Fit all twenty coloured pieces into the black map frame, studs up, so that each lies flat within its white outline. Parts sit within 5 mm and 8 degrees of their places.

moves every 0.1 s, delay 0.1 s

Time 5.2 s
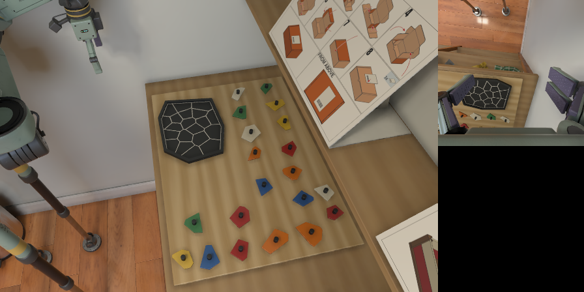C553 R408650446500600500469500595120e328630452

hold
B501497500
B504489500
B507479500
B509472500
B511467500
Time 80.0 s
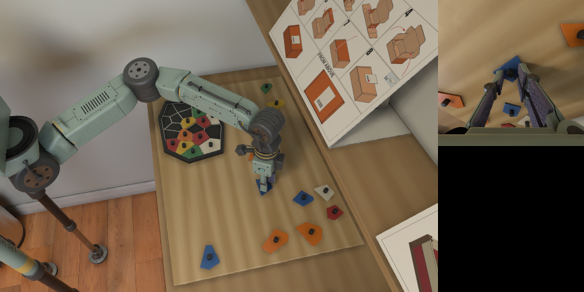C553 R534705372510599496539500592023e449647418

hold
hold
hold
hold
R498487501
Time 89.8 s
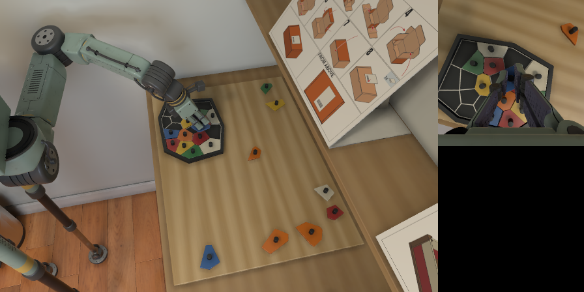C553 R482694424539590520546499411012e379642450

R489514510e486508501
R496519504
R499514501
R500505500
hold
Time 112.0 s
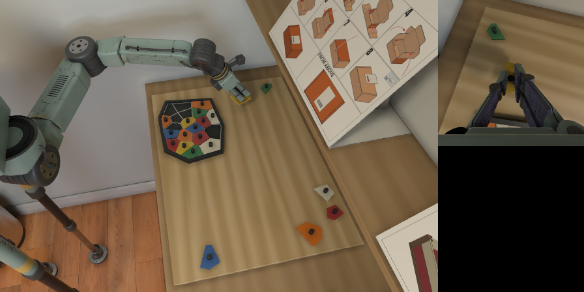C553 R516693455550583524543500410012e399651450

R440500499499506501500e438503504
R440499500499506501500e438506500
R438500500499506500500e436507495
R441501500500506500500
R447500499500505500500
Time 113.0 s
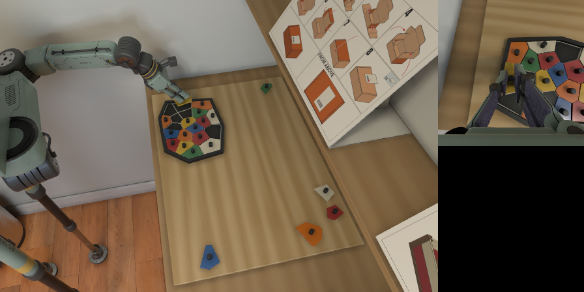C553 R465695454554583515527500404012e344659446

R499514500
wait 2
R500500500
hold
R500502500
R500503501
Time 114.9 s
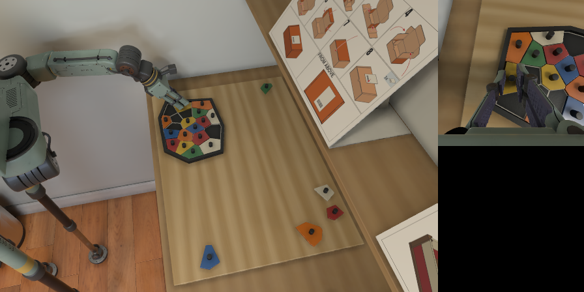C553 R465702455554583515527500404018e342664445

R500499500
hold
hold
R500500500500500500496
R500500500500500500510
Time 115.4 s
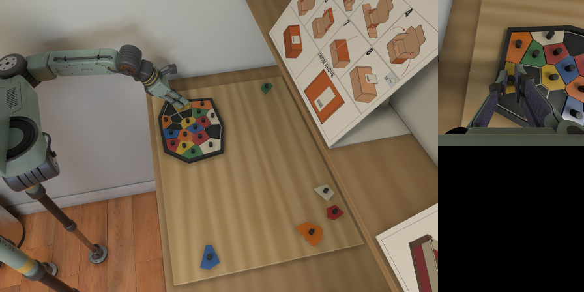C553 R465702455553583515527500404012e343663445

R500500500500500500507
hold
hold
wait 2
R491486497
R486474494e486486493
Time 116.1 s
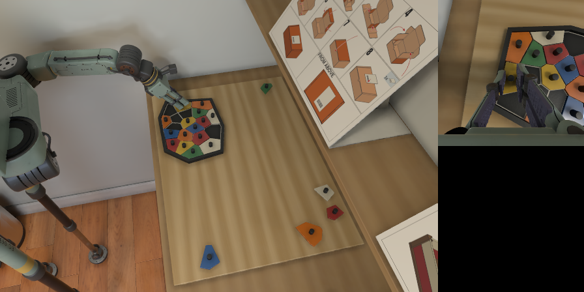C553 R465702455553583515527500404019e343663445

R497476487500501499500e498486498
R517488479500502499507e515488506
R534497469499503500500
R543500461499504500500
R546498459500504499500e550490515
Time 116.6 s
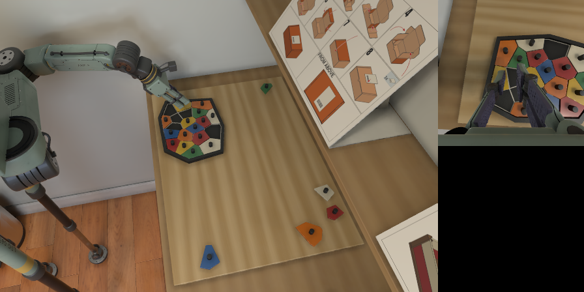C553 R469694446554583513525499403023e347657447

R547499457500505498500e554488511
R546500458500504498500
R546501457500504499500
R548500457500505499500
R546499458500505498500e557493497
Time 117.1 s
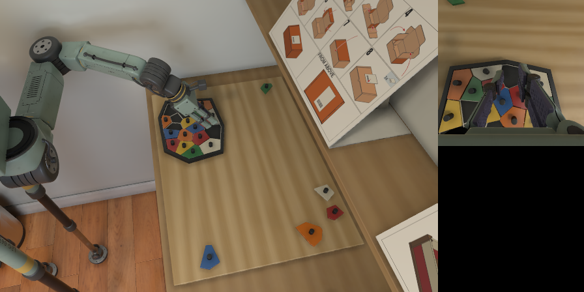C553 R493694423556582509517499401026e375652452

R546499458500504498500
R546500459500504498500
R547500458500504498500
R547500458500504498500e555498482
R547500457500504498500e554497478
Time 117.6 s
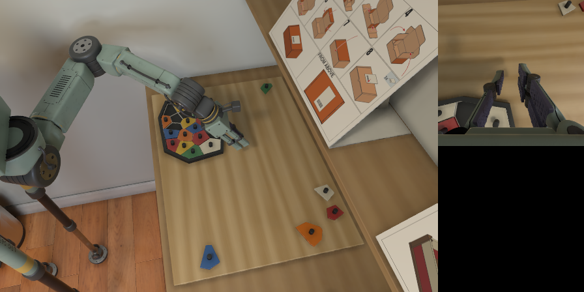C553 R517694401559581505509499400026e406650448

R546500459501504498500e550500476
R547500458500505498500e550502472
R547500458500505498500e547502469
R547500458500504498500
R546499459501504497500
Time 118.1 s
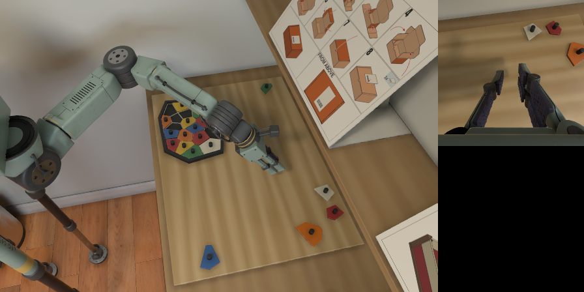C553 R542694379560580500501499400026e433650434

R548499458501504497500
R547501459500504497500e537504458
R543505462500504498500
R537509469500503498500
R531512477500502498500
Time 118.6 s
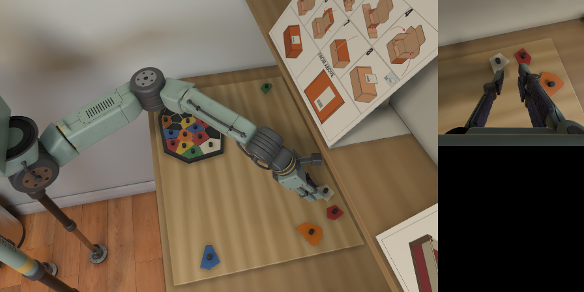C553 R566694357562578496494499400026e454652412

R525513486
R515508494
R506503500500501499500
hold
hold
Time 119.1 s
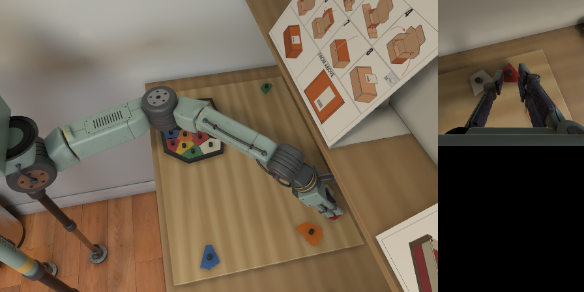C553 R576698349563577494492499400026e461657401

hold
hold
R505507500
R510512500
R511513500
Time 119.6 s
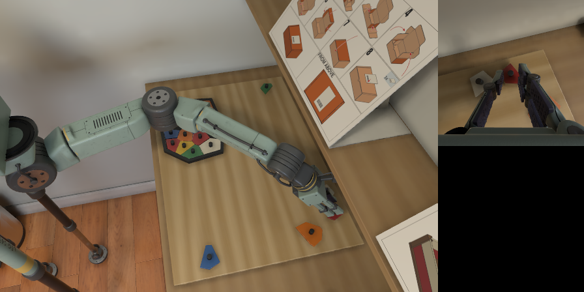C553 R577700350564577494492499400026e461657401

R508509500500500500482
R504505500
R502503500
hold
hold
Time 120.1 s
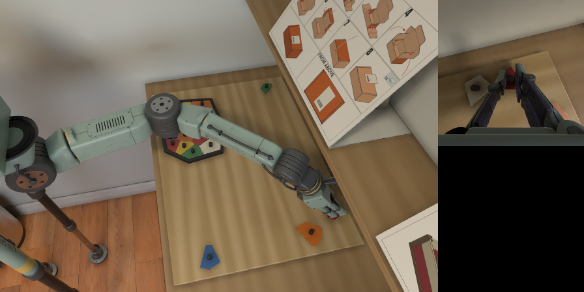C553 R580704350563577494491499400012e463660398

hold
R500500500
R500500500500500500496
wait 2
R489486501
R478474503500499500500e490480519
R472471511500495502500
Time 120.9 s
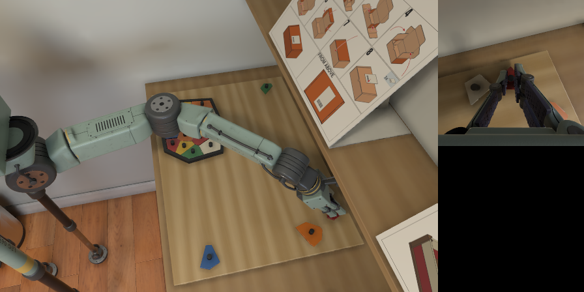C553 R579702349564577494491499400012e462659399

R469478519499491504500
R463488528498487506500
R455493536497483508500e477485531
R450496540497481508500e474485532
R448497541498480508500e472483530
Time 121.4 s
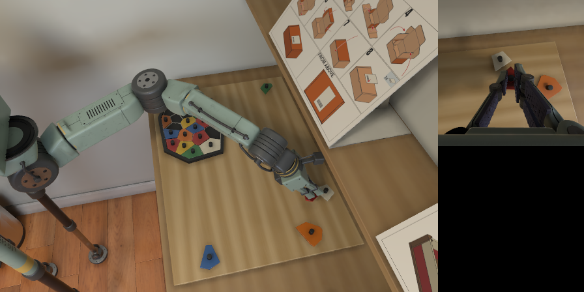C553 R561692361559581503509497400012e453650413

R449498540499480507500e472485527
R448498541499479506500e471487526
R448498541500479505500e469487525
R449499541500479505500e469487522
R448499541501478505500e468488521
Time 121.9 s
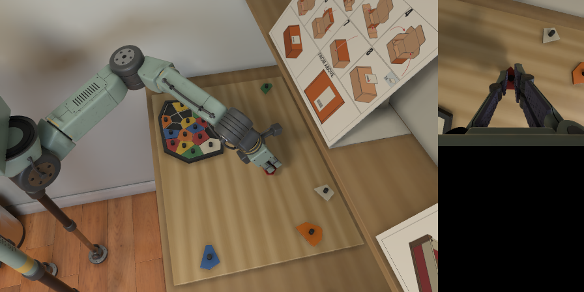C553 R534691382547586519544496410012e437643428

R447499541502478504500e467489519
R448500540502478503500e465489518
R449501541503479502500e464490517
R448500541503479501500e463490515
R447501541504478500500e461491514
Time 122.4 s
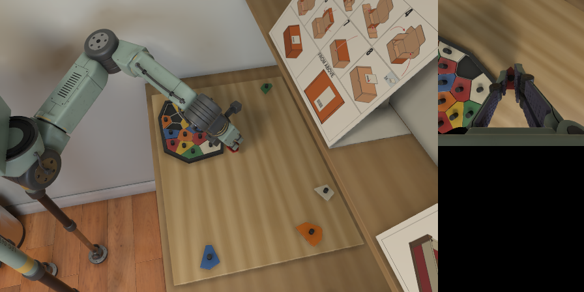C553 R508691402532587536574501432012e419637439

R449502540505479499500e462492511
R449502541505479499500e460492510
R449502541505479499500e460493508
R448502541506479498500e458494507
R453503537507482497500e462496504
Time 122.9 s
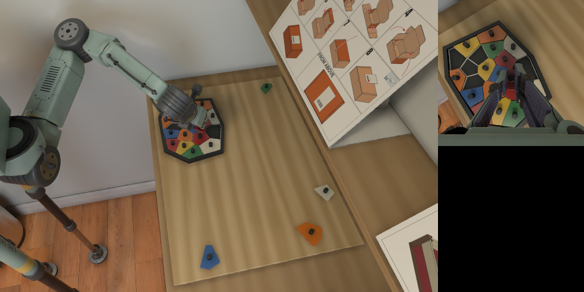C553 R481692423518583552593502464012e398634445

R460503531506485497500e467497502
R469505524505488498500
R479507516503492499500
R489514508502496500500
R496519504501498500500
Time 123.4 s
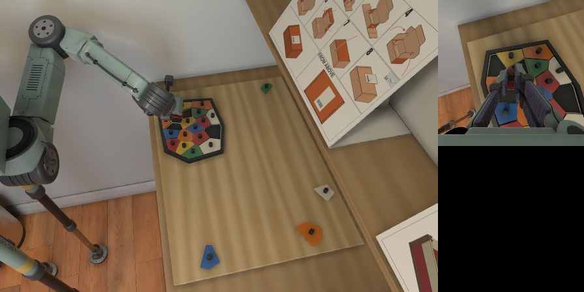C553 R462694438508577563599500487012e382633447

R499514501
hold
R500500499
hold
hold
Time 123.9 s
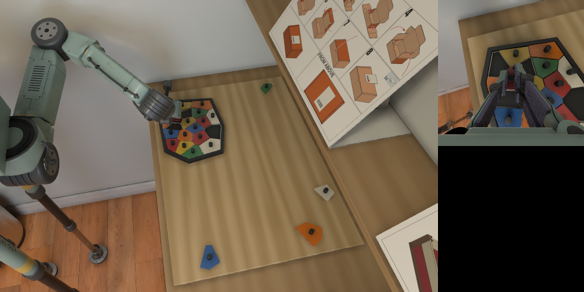C553 R461700439507577564599500489012e382635448

R500501500
R500502500
R501504500
R501504500
R500504500
R500503500500500500510
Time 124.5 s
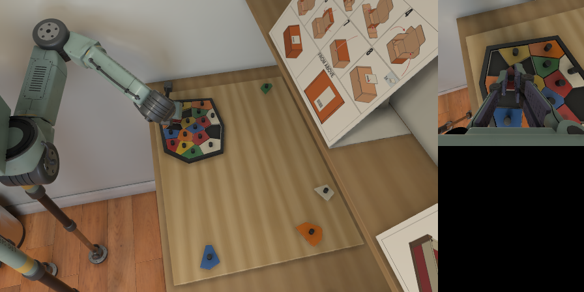C553 R462701439507577564599500489012e383636448

R500502500500500500507
hold
hold
hold
hold
R498486489
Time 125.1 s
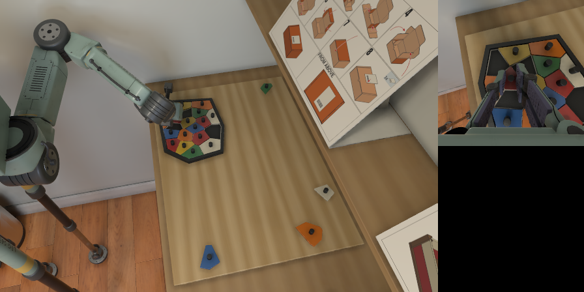C553 R462702439507577564599500489019e383637448

R499474478e507484494
R508477473499502501500e517486494
R520488473497505502507e526493495
R533496467496508504500
R541499459495511505500
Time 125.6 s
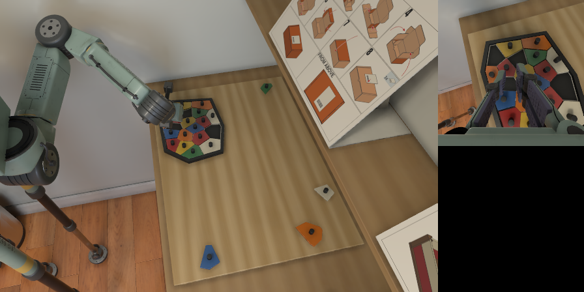C553 R465694429508578562599501486019e389632446

R545500455494512504500
R545501454494513504500e550503484
R544501455495513504500e548502481
R545500454495513503500e547504479
R544500455495513502500e543507479
